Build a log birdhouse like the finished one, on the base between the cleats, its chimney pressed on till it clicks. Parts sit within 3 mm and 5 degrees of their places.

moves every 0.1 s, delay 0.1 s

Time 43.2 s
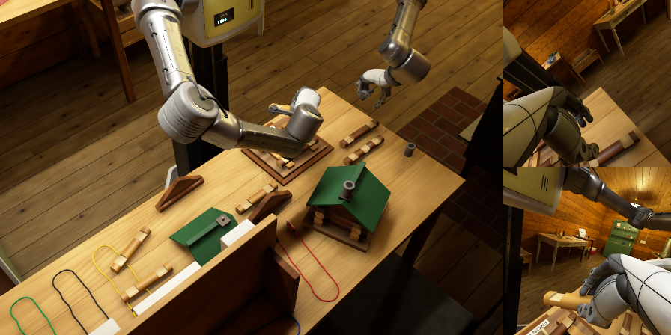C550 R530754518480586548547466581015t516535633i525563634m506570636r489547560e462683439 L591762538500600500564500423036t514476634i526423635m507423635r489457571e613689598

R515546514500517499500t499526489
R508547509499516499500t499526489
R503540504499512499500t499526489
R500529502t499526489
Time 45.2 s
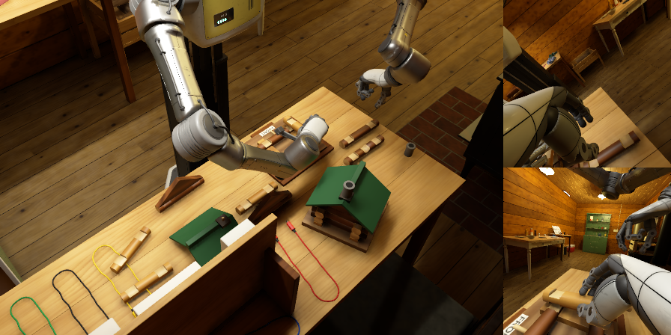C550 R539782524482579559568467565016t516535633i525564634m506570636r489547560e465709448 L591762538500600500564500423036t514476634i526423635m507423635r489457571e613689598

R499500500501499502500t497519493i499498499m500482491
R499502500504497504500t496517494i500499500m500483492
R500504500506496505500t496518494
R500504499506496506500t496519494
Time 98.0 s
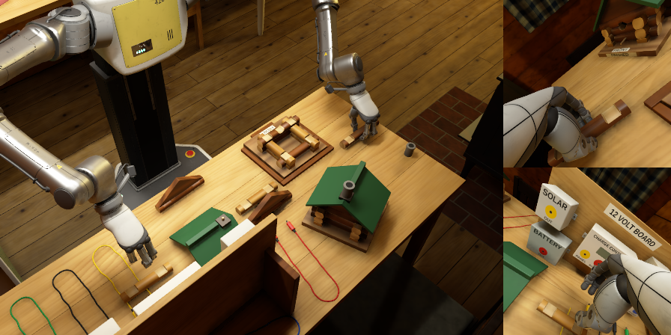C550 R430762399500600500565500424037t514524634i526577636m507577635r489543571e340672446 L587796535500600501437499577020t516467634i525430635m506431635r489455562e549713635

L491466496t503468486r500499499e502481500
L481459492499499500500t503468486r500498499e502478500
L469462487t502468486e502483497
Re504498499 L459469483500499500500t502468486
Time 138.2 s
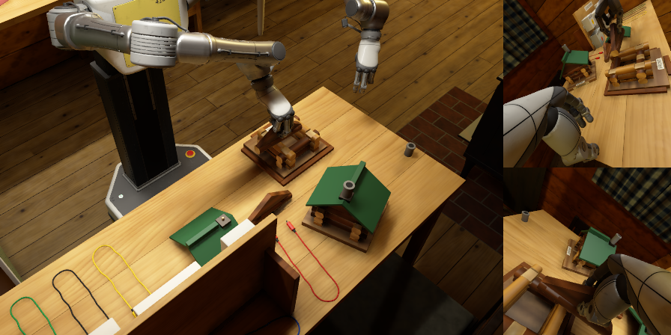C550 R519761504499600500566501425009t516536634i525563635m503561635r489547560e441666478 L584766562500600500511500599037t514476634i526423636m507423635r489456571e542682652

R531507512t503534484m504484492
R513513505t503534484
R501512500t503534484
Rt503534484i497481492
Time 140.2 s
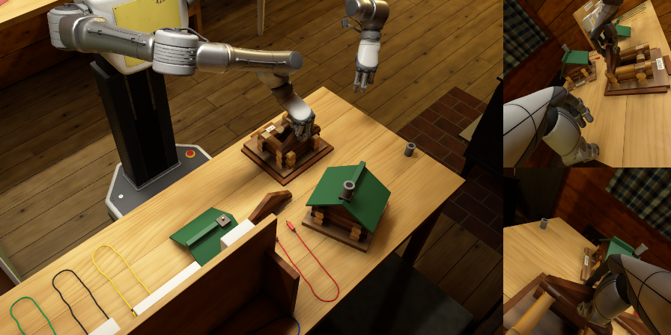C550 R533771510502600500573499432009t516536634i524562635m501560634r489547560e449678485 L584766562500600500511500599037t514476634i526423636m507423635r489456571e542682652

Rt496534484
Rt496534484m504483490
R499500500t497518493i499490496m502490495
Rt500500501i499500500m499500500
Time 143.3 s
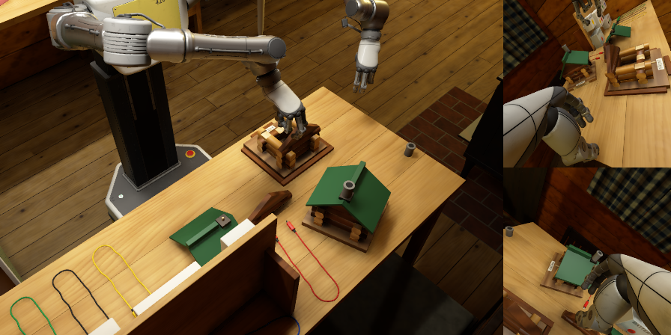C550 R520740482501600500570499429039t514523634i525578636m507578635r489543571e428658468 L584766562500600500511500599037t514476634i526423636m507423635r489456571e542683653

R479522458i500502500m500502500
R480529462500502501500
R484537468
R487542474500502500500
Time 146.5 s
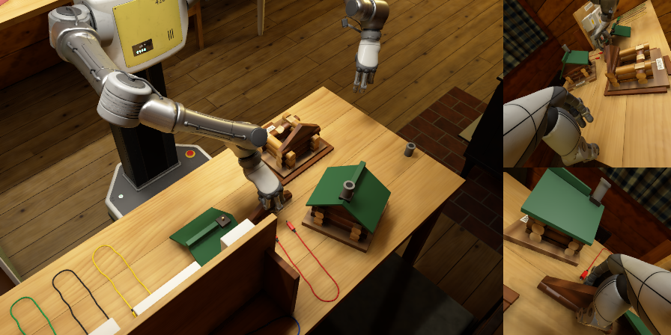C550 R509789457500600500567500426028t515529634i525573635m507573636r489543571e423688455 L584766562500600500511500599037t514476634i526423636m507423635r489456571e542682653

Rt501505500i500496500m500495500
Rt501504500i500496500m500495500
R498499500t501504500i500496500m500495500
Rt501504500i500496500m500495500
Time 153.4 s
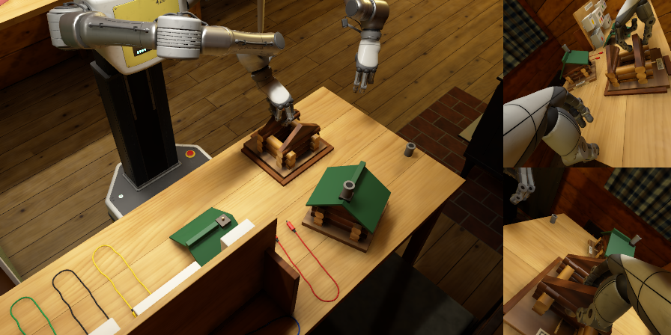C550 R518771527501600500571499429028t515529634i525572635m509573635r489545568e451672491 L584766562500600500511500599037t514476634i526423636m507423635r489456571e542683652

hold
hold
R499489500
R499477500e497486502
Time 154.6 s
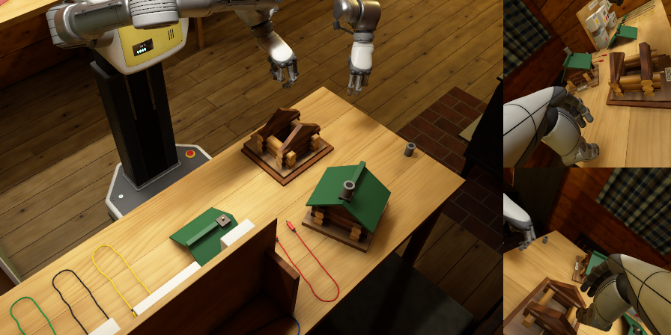C550 R518732527501600499571499429027t515529634i525572635m507572635r489544571e440649489 L578763555501600500506500600037t514476634i526423636m507423635r489456571e542681652

R484447490 L463485459499493500500
R481449488 L462487460499492500500e508501479
R477452486 L462489460500492500500
R474453484500501501500 L463489459499493500500
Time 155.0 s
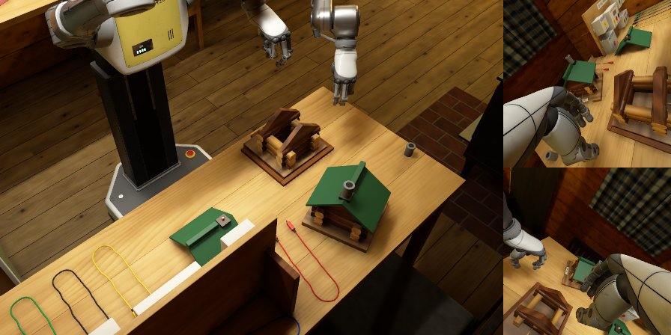C550 R512709523502600499570499429027t515529634i525572635m507572635r489544571e428638485 L563757537500600500496500600038t514476634i526422636m507422635r489456571e545681645

R471455482 L463490459499493500500
R469458481e465483488 L462491460500493500500
R467460479 L462492460499493500500
R465461478500501501500 L462492459499492500500t500501500
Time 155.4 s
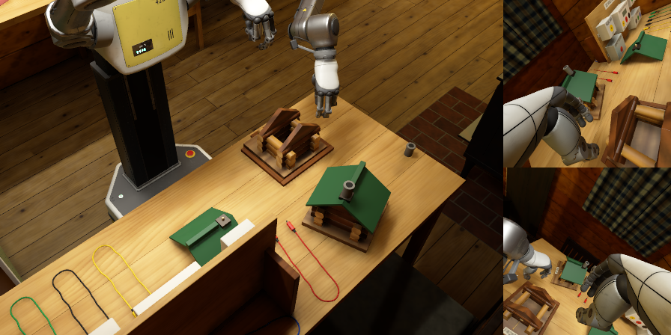C550 R498687514501600499570499428027t515529634i525572635m507572635r489544571e413629480 L545752517501600501484499599038t514476634i526422636m507422635r489456571e549684631

R464464477 L463494459500492500500e505510450
R463466476 L463494459500493500500e502507448
R462467475 L462495459499493500500e498508445
R460469475500501501500 L462496459499493500500i500499500m500499500e495507445
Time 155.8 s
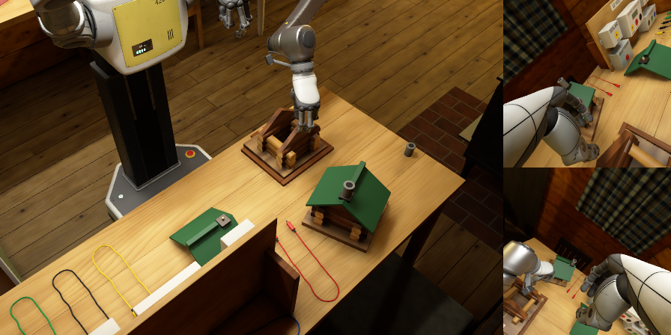C550 R483672503501600500569499428027t515529634i525572635m507572635r489544571e394625473 L529750499500600501472499596039t514477634i526422636m507422635r489456571e552688610

R459471475 L462497459500493500500
R459473474 L462497459500493500500
R458476473500501500500e459504491 L462498459499493499500
R460480474e460505493 L463500460499493499500
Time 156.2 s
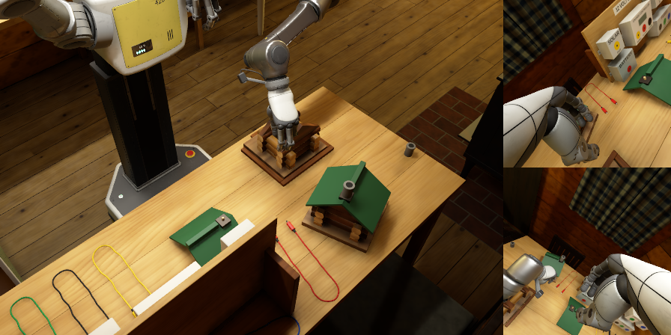C550 R465660492501600500568500427027t515529634i525572635m507572635r489544571e375626468 L513749480500600501462499592040t514477634i526421636m507421635r489456571e548691585

R467489480499501501500 L463500460500493500500
R477498487 L463501460500493500500
R490501494 L464503460499493500500e467506449
L464505461499493500500e464505452
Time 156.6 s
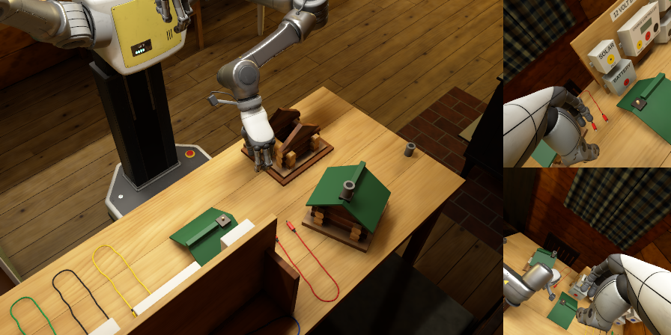C550 R453656483501600499567499426027t515529634i525572635m507572635r489544571e360629466 L497750461500600501452499588040t514477634i526421636m507421635r489456571e537693561

L465506462499493499500e460507454
L465508462499493499500e458509457
L464510461499493500500e454510459
L465514462499493500500e451511463
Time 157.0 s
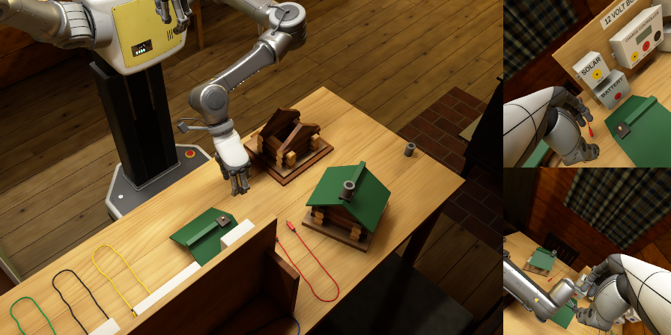C550 R453656483500600499567500426027t515529634i525572635m507572635r489544571e360629466 L483753446500600501443499582040t514477634i526421636m507421635r489456571e520696540

L469520466499493500500
L475523472498494500500
R501499503 L485522483498495499500
L495517493499497499500
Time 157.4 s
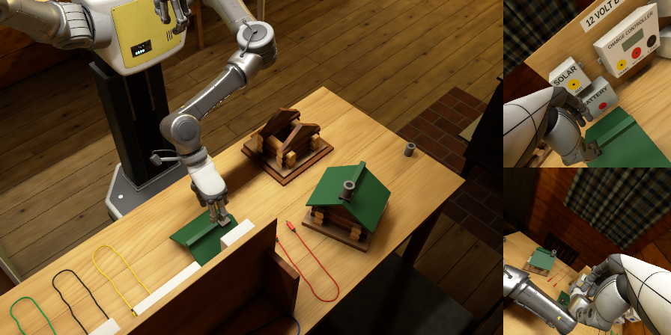C550 R452656483500600499567500426027t515529634i525572635m507572635r489544571e360629466 L469761430500600501435499576040t514477634i526421636m507421635r489456571e499702526

L499509499499499500500
hold
L501500502
hold
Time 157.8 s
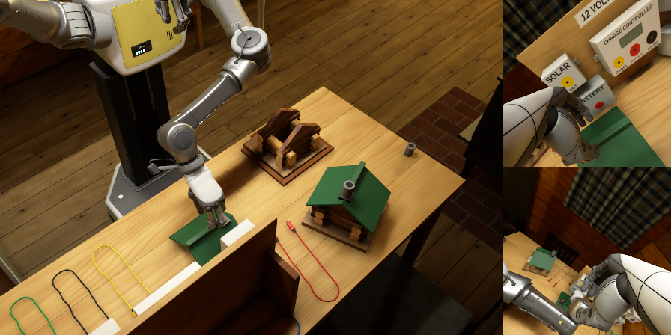C550 R453656483500600499567499426027t515529634i525572635m507572635r489544571e360629466 L467766428500600500433500574040t514477634i526421636m507421635r489456571e495705525

hold
hold
R501499503 L501499503
hold
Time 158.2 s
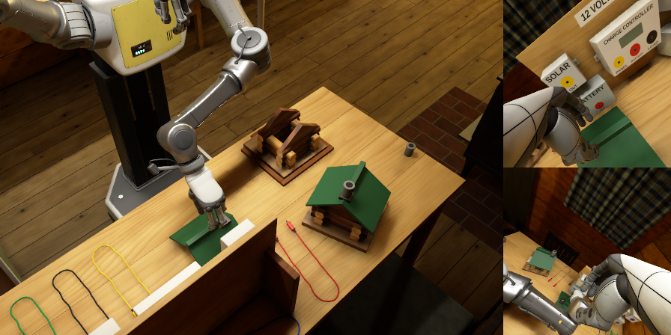C550 R453656483500600499567499426027t515529634i525572635m507572635r489544571e360629466 L467767428500600500433500574040t514477634i526421636m507421635r489456571e495705525

hold
hold
hold
L501506501
L501514501t500498500i500502500m500502500
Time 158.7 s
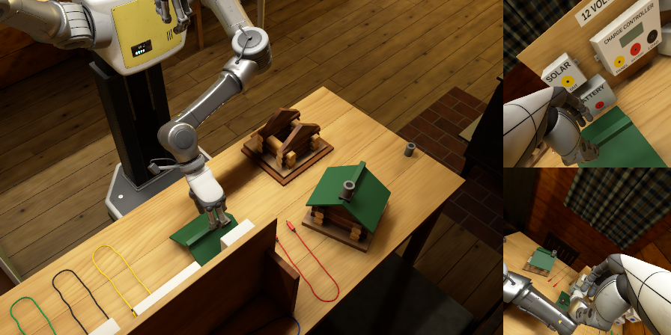C550 R453656483500600499567499426027t515529634i525572635m507572635r489544571e360629466 L468767428500600500433500574040t514477634i526421636m507421635r489456571e496705525

L501518501t500496499
L501517502499499500500t501490498i499505499m500504499r500500498e495510498
L501514502t500497500i500503500m500502500r500500501
L500511501t500498500i500502500m500502500r500501500
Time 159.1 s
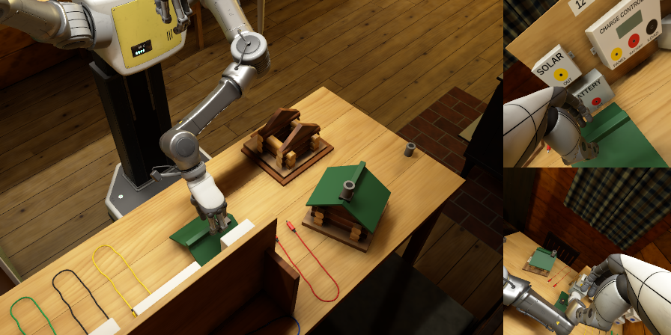C550 R453656483500600499567500426027t515529634i525572635m507572635r489544571e360629466 L468774428500600500433500574033t515473634i526424635m507423635r489456571e495710525

L500509502t500489498i499506499m500506499r500500499
L500507502t500499500i500502500m500502500r500500501
Lt500497499i500503499m500502499r500499500
Lt499506502i501499501m500500501r500500501
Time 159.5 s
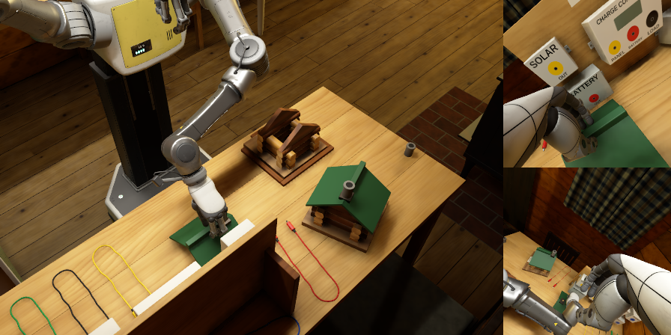C550 R453656483500600499567499426027t515529634i525572635m507572635r489544571e360629466 L468779428500600500432500574020t516465633i525429635m507428634r489457570e494712525

Lt500502501
L500499502t500499501i500503501m500503501
Lt501495500i500505500m500505500
Li500506500m500505500
Lt501496500i500506500m500505500
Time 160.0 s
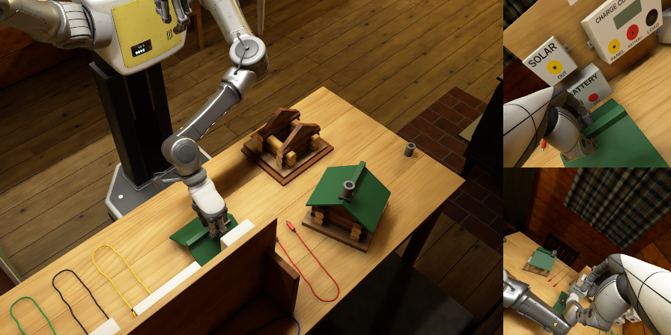C550 R453656483500600499567499426027t515529634i525572635m507572635r489544571e360629466 L468779428500600500432500574022t515468634i526430636m507429635r489456571e494713525

Lt501496500i500506500m500505500
Li500500499m500505500
Lt500494498i499505498m500503498
Lt502480493i498511496m500508496r500500498
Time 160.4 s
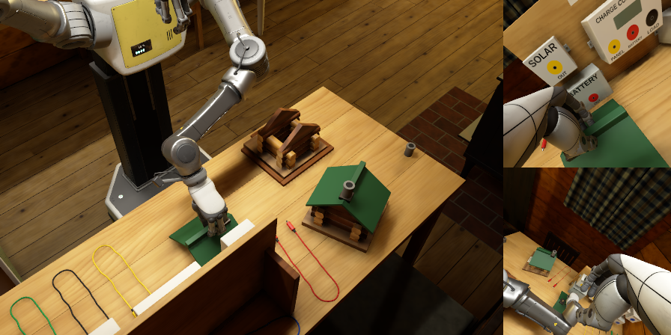C550 R453656483500600499567499426027t515529634i525572635m507572635r489544571e360629466 L468779428500600500432500574013t516465635i526435636m507435636r489456571e494713525

Lt504468486i497517494m499514492r500500497
Lt504465484i497519493m499516492r500500497
Lt504465484m499516492r500500497
Lt504466484r500500497
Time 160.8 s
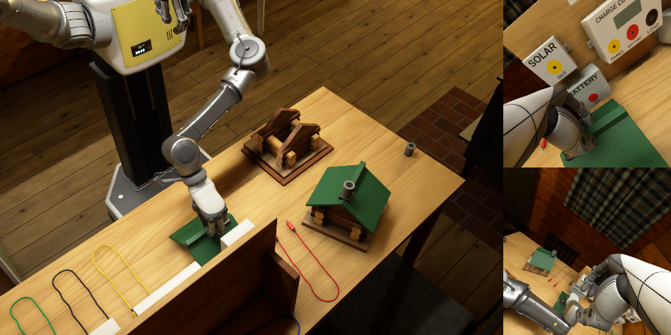C550 R453656483500600499567500426027t515529634i525572635m507572635r489544571e360629466 L468779428500600500432500574010t516463634i527437635m507436635r489456568e494713525

Lt504465484r500500497
Lt504465484r500499497
L500497501t504465484r500499497
L500489501t504465483r500499497
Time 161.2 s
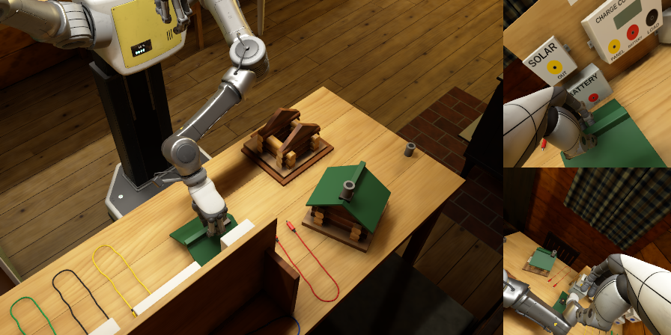C550 R453656483500600499567499426027t515529634i525572635m507572635r489544571e360629466 L468779428500600500432500574010t516463634i528437635m507436635r489456564e494713525

L500477502500502500500t504465483r500499497
L502463505500508500500t504465483e515477504
L507452508500513500500t504465484r500499498e524469508
R501499503500500500500 L512448514501517501500t504466484r500499499e532467515
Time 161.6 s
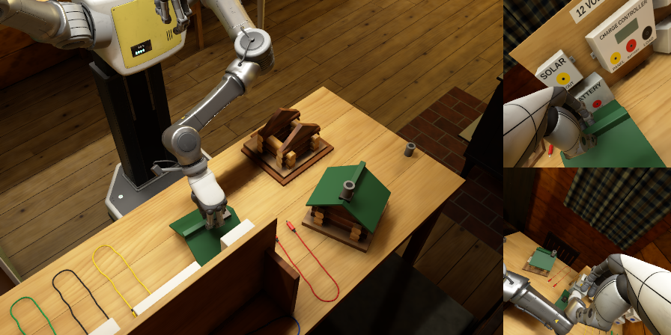C550 R453656483500600499567499426027t515529634i525572635m507572635r489544571e360629466 L469768428501600499439501579010t516462634i528437635m507436635r489455561e498707526

L517450520501518501500t505466484
L522454525500518500500t505465483
L525458529500518500500t505465483
L528463533501519501500t505465483
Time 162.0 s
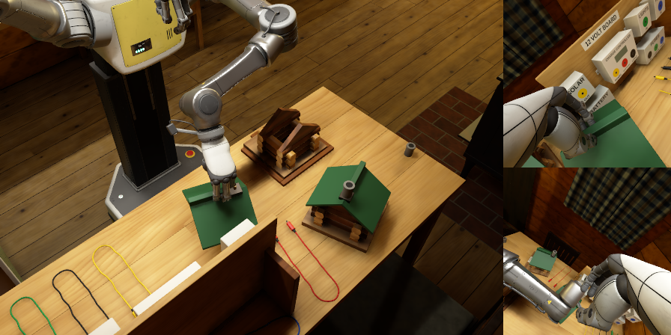C550 R453656483500600500568500426027t515529634i525572635m507572635r489544571e360628465 L477747437501600499462501592010t516463634i528437635m507436635r489454560e514694535

L531468535501519501500t505466483i494518492e539480541
L533472537501518501500t505466483
L534475539501518500500t505466484
L535479541501519500500t505466484i497520492
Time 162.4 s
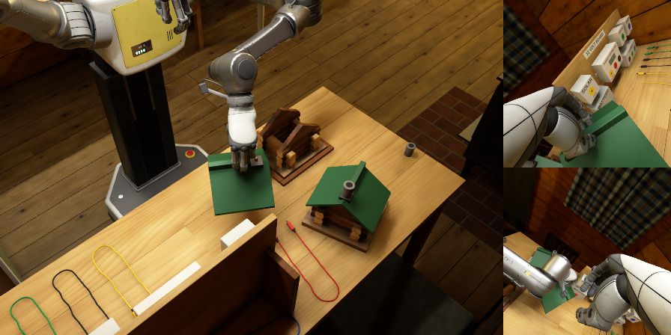C550 R453656483500600500567500426027t515529634i525572635m507572635r489544571e360629466 L488736450500600500485500599010t517462634i525436636m507436635r489454560e531686553

L536484541501518501500t505467484
L537487542501518501500t505467484e524494549
L537490542500519500500t504467484e520494548
L538495542501518500500t504467485
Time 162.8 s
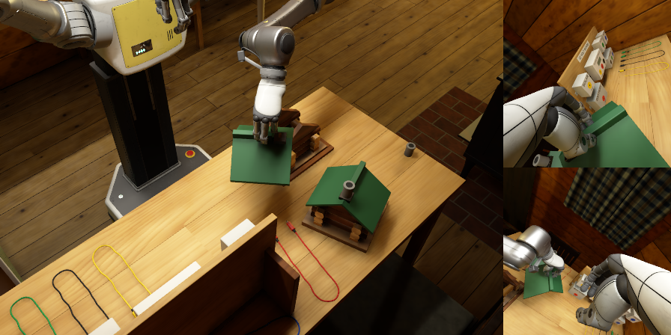C550 R453656483500600500567500426027t515529634i525572635m507572635r489544571e360629466 L505728470500600500517500599010t517462634i524436636m507436635r489454560e543682574

L537499542501518501500t504467485
L537504542501518501500t504467485
L536509541501518500500t504467484
L535516539501519500500t504467484
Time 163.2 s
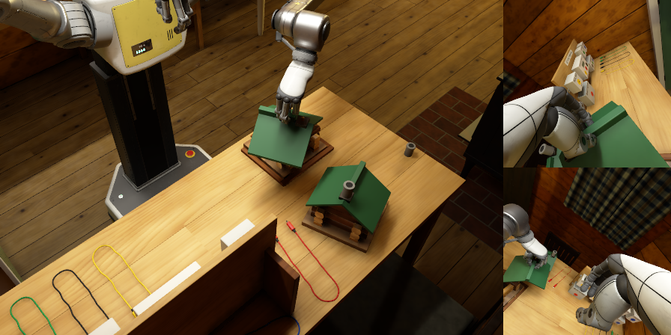C550 R453656484500600500567500426027t515529634i525572635m507572635r489544571e360629466 L521729488500600500543500590010t517462634i524436636m507436635r489454560e549683594

L532524536501518500500t504467484e505516523
L524531528501517500500t504467484e503517514
L516533520501515500500t504467484e502519504
L508527511501511500500t504467484e501516498
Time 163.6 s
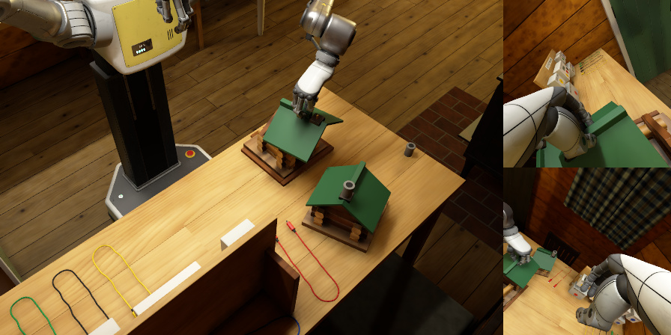C550 R453656484500600499567500426027t515529634i525572635m507572635r489544571e360629466 L534740502501600500565500576010t517462634i524436636m507436635r489454560e552689606

L503517504501506500500t504467485
L499509501t503467485
L498501501500501500500t503467485
L499498501t503467484
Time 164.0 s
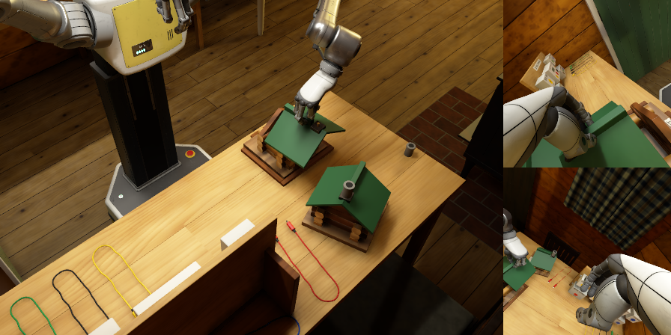C550 R453656484500600499567500426027t515529634i525572635m507572635r489544571e360629466 L535747503500600501571499570010t517462634i524436636m507436635r489454560e552694606

Lt503467484i498520492
L498499501t503467484
L495499507499500499500t503467484
L491500513498501499500t503467484i496518492
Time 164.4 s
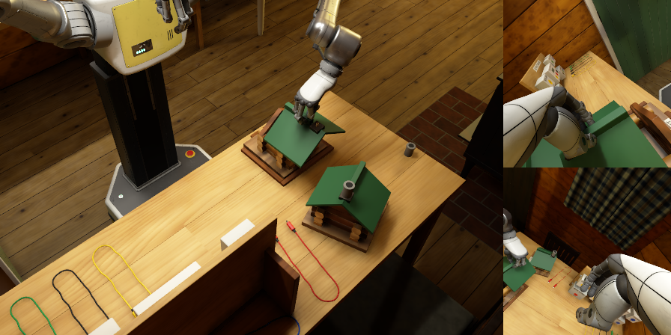C550 R453656484500600499567500426027t515529634i525572635m507572635r489544571e360629466 L535747503500600501572500570010t517462634i527436636m507436635r489454560e552694606

R498499502 L487500520497502499500t503466484
L485500524497502499500t503466484
L484500525496502498500t503466484
L485501523496502498500t503467484
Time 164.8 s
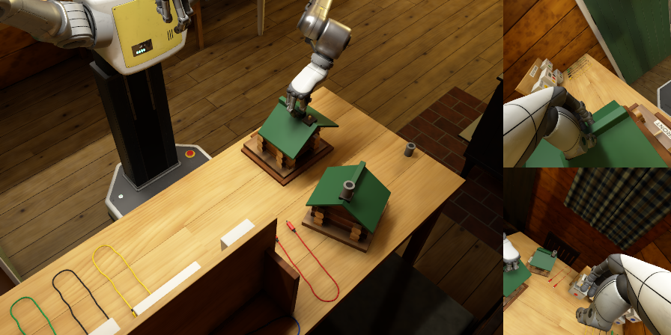C550 R453656484500600500567500426027t515529634i525572635m507572635r489544571e360629466 L531748511502600497573501568010t517462634i527437636m507436635r489454560e552694615

L488504518498502500500t503467484
L492506512499502500500t503467484
L495504506499501500500t503467484
Lt503467484
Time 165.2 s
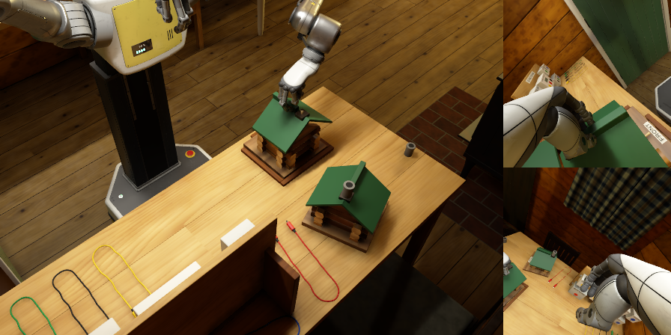C550 R453656484500600499567500426027t515529634i525572635m507572635r489544571e360629466 L526750519504600492575502566010t516462634i527437636m507436635r489454560e551693624

Lt503467484
L499498501t503467484
Lt503467484
Lt503467484
L498499500t503467484
Lt503467484
